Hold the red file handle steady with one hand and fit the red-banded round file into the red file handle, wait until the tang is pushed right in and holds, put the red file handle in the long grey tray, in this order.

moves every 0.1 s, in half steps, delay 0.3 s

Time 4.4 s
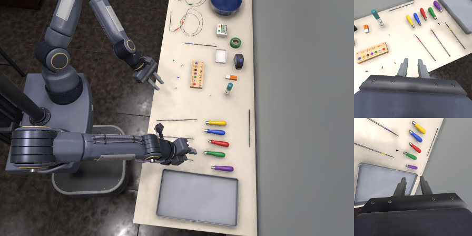C565 R522738316561578512570439538036e422646292 L489756399562573472449510414026e413669470

R556560556459468498500 L536526448496468501500
R555564560460468501500 L534524450496468501500
R556566563460466501500 L534524448496466501500
R555566560460466501500 L536524450496468501500
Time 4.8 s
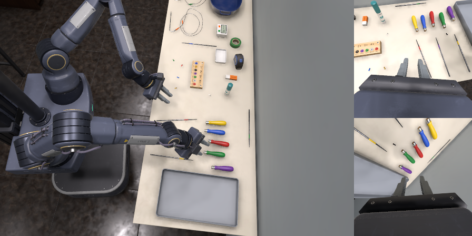C565 R537750327561579504554455571036e438654307 L500763387565574484471505405026e435683463

R549568552462468501500 L532530457496472499500
R542566542466472500500 L526536470496476499500e538548451
R532568526473478500500 L518544480498482499500e529552465
R521564513481484501500 L514550494498490499500e519546479
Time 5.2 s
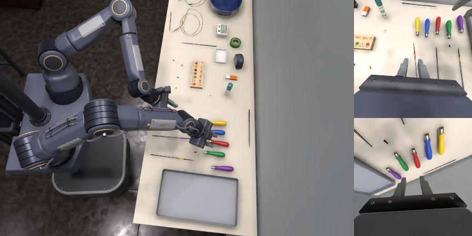C565 R549764339560580495534480592036e451669322 L508769376566575497494502400026e449693449

R512550502489490501500 L509542498498494499500
R504530499494494500500 L504526499
R501514498 L500512500
L499504502
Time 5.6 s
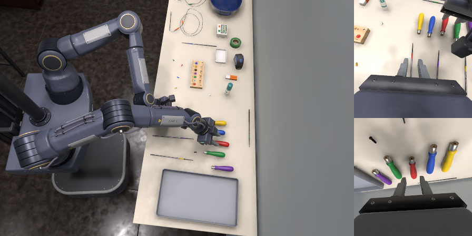C565 R555778344560579489520498598036e458685330 L512779373567575504506500400026e456702440

hold
hold
hold
hold
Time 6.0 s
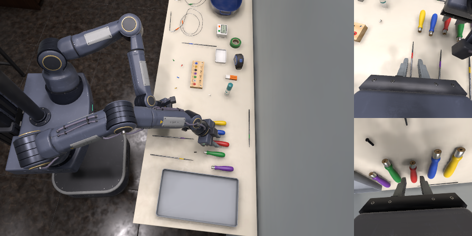C565 R556781344560579489518500598036e460689331 L513782373567574504506500400026e456705440

hold
R496496499 L496496499
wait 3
R495502503500502500500 L496502501
R493506504 L493508502502500499500
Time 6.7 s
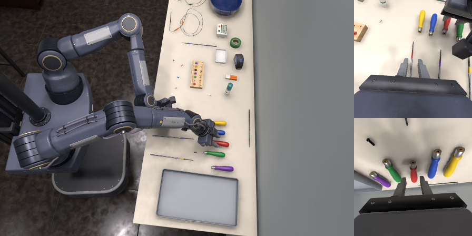C565 R556781344560579489518500598036e460688331 L512781373567574504506500400026e456705440

R492514506500504500500 L493514504
R493518502 L496518501
R496516499 L498518501
R496512499 L498512499
R498506499 L498504499
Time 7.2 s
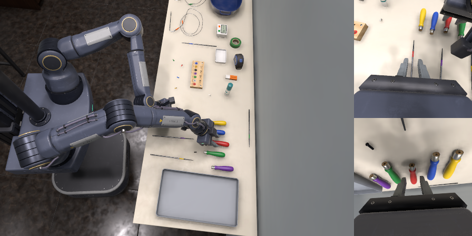C565 R555783345560579488520500598036e460689333 L512783374567574505506501400026e457706440

R498500499 L498500499
hold
hold
L498500499
